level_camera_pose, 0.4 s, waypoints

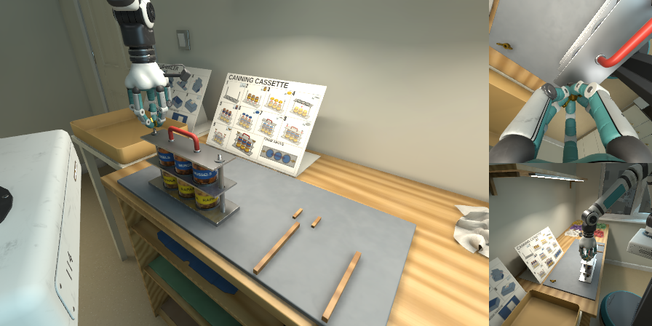R -245 224 647, 0 100 0, -81 0 -59, 14, tips 0 -10 146, 12 -5 147, 11 15 147, -10 14 146, -11 -3 147. Base. Camera 1252, 0 48 88, 100 1 0
R439556412500600500419500441014t500500500i500500500m500500500r500500500l500500500 B500500500

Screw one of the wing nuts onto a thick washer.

R439559412500600500419500441000t500509495i489505493m491489492r509489492l514503492
